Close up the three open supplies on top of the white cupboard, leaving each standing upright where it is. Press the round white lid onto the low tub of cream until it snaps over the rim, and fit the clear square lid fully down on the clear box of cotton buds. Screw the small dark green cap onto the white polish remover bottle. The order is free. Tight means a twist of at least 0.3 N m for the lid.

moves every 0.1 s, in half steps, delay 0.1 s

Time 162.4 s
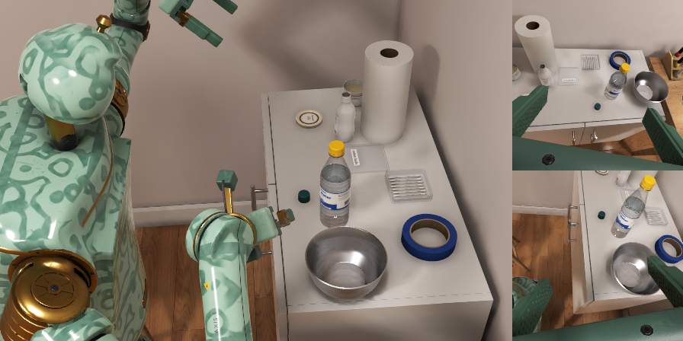C543 R487707439519567572593464509110e475709338 L476666536575564485478502402110e415689582

hold
L502508505
L508522514499498498500
L515540524499494498500
L522552534499494498497
L527564541499492498500
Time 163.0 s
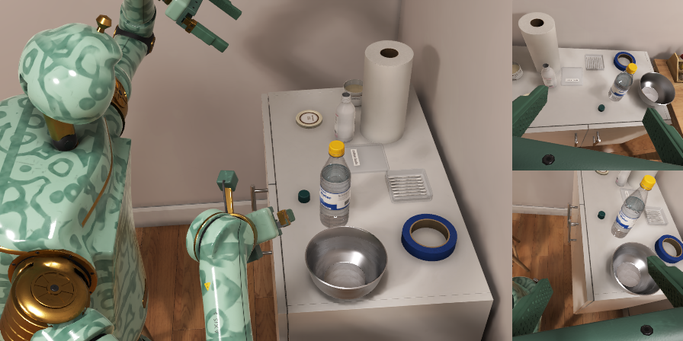C543 R487707439519567572593464509110e475709338 L479674541576563486481502402107e417701580

L531574545501490497500
L533578549501490497500
L533580551500490496500
L533582551498490496500
L533582551499490498496
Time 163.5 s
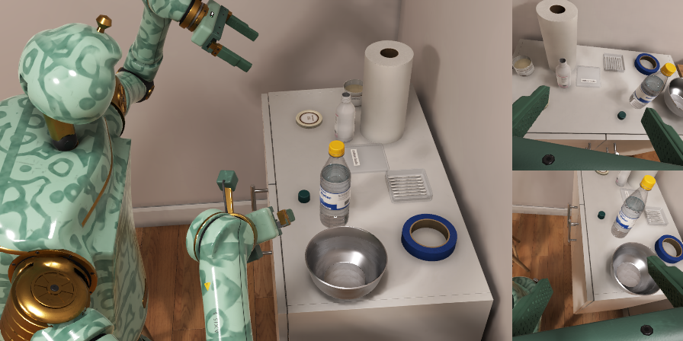C543 R487707439519567572593464509110e475709338 L488696555579561493490501401107e412726570

L534582553501490497500e464558459
L534582553500490496500e459544461
L534580553500490496500e466538463
L534580553500490496500e483540462
L534582553498488496500e494538461
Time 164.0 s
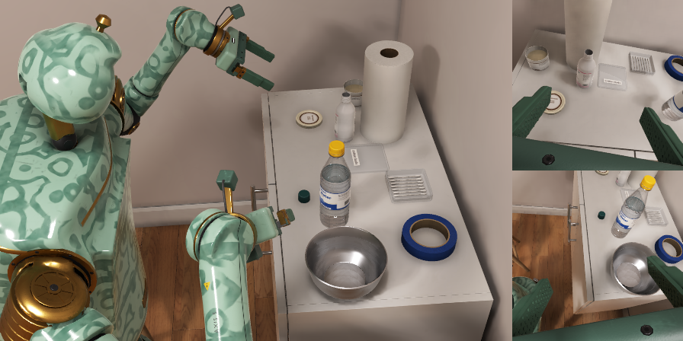C543 R487707439519567572593464509110e475709338 L498720569581558500499501400103e404739559

L536582552498488496497e491528469
L534582553500490496500e497524473
L532582554500490496500e510528469
L533576551500490496500
L531570545498490496500
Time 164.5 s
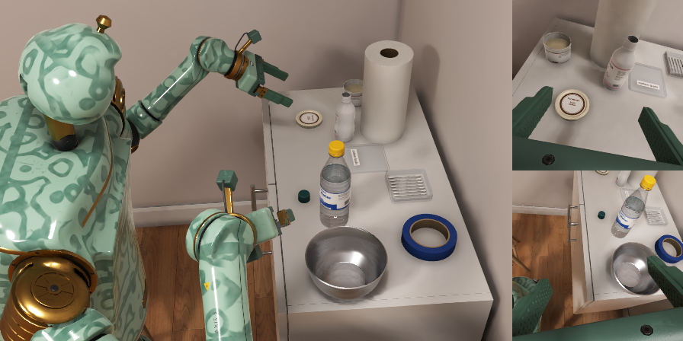C543 R487707439519567572593464509110e475709338 L507743583583556507508501400100e405747551

L526560539498492496500
L523548532501494497497
L515530520501496497497
hold
R497498499
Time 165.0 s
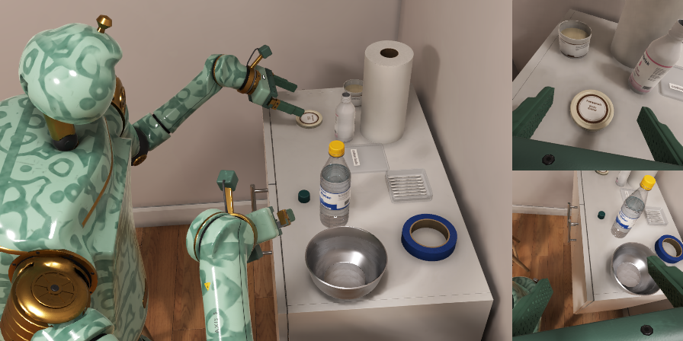C543 R487707439519567572593464509110e475709338 L512754590583554510512500401097e409750548

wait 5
L498498501
hold
L498498501
L500498500
L500498500
hold
L506504499
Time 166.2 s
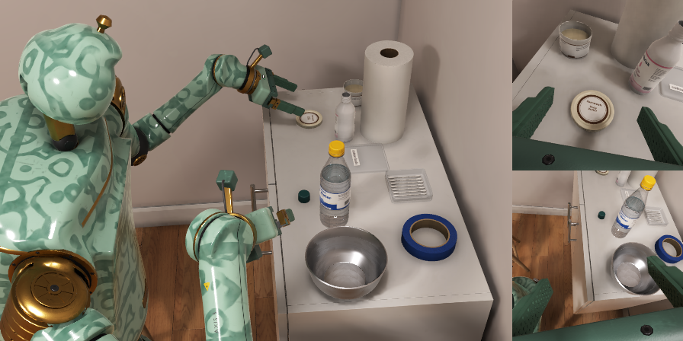C543 R487707439519567572593464509110e475709338 L512754590583554511513500401097e409749548

L516512502
L528522503
L535530504e535506489
L529538502
L516542502
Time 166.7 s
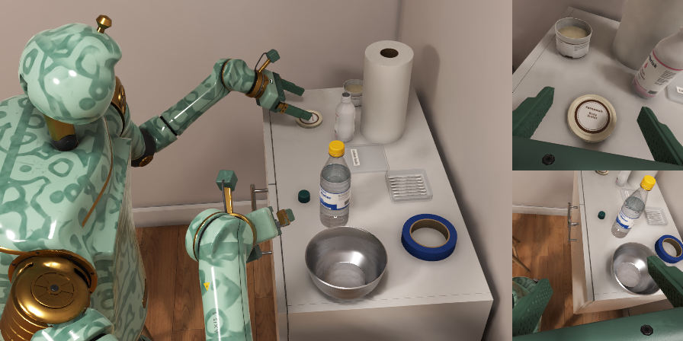C543 R487707439519567572593464509110e475709338 L518760591583554510512500401097e416750546

L506540499
L500530500
L498518501
hold
hold
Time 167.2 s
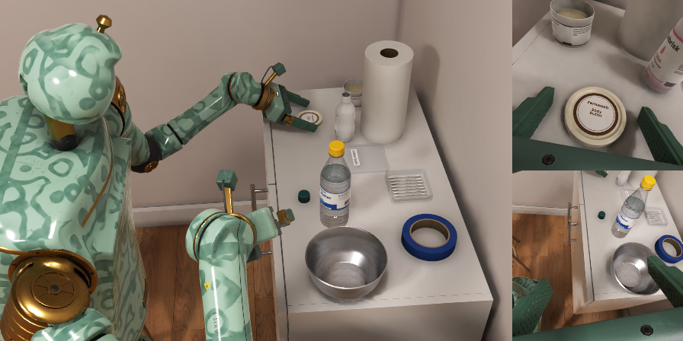C543 R487707439519567572593464509110e475709338 L520768591583554511512500401097e416752544

L500500500500500500460
L500500500500500500460
L499498498500500500460
L497498499500500500490
L498498501500500500490
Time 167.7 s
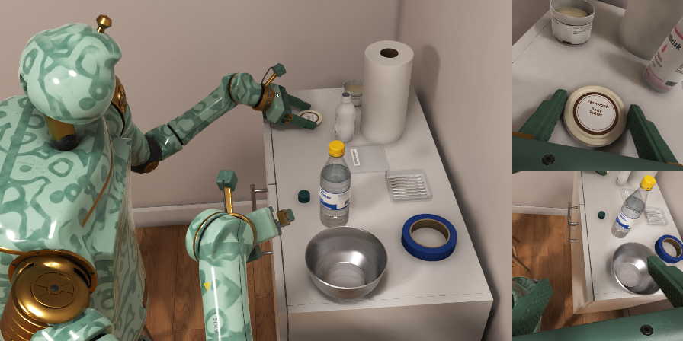C543 R487707439519567572593464509110e475709338 L520768591583554511512500401071e416752544

L500488500500500500490
L500470500
L507456506
L521446517500498500500e527482525
L537444534e536466543
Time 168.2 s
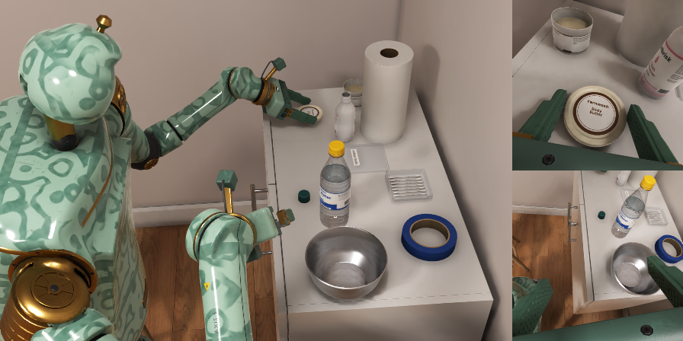C543 R486707439519567572593464509110e475709338 L521761592583554511513500401071e419749548

L548450553500498500500e542450556
L544450570500496500500
L533450580
L529460577500496500500
L533478564
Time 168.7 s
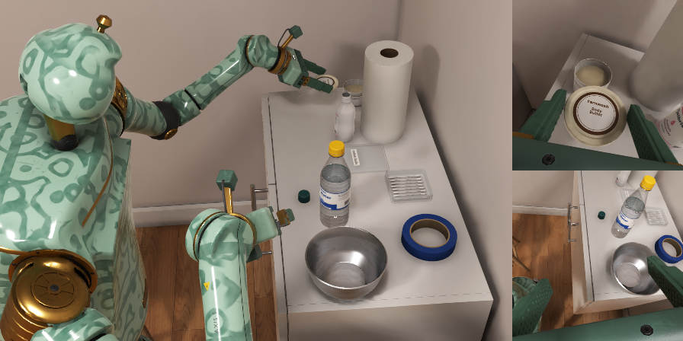C543 R487707439519567572593464509110e475709338 L532748609583555513515500401071e432734561

L535500546501496497500
L534518522502496499500
L524522505
L509510500500498500500
hold
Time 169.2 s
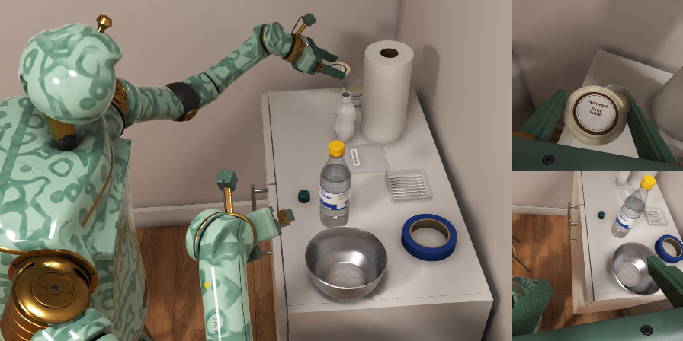C543 R487707439519567572593464509110e475709338 L540750617582555515518500402071e441729562

hold
L501500497
L508502492501500493500
L512506488502500486500
L518510481503500481500e509530470
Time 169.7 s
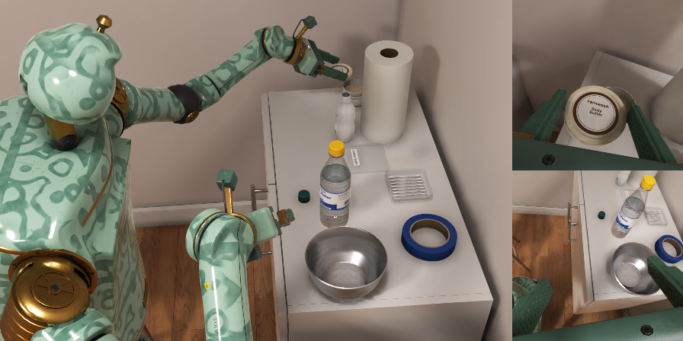C543 R487707439519567572593464509110e475709338 L542751616585550515518500402071e441731560

L523508477504500479500e512534462
L523510477506498478500e510530463
L522510480504498479500e510524467
L518514486502500486500
L515516494501500493500
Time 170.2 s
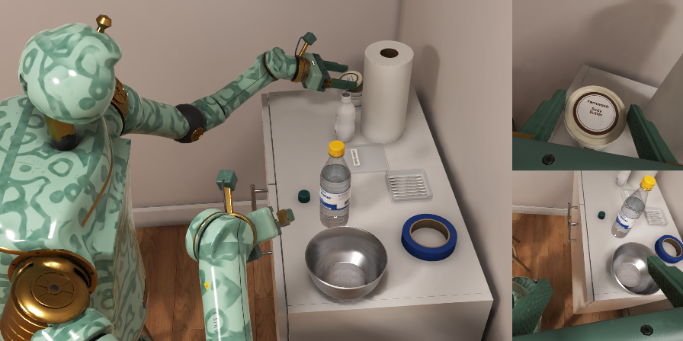C543 R487707439519567572593464509110e475709338 L548754610593534517518500402071e445738551

L513508499
L512502501
L509502500499500507500
L507502501498500514500
L507504501496500517500
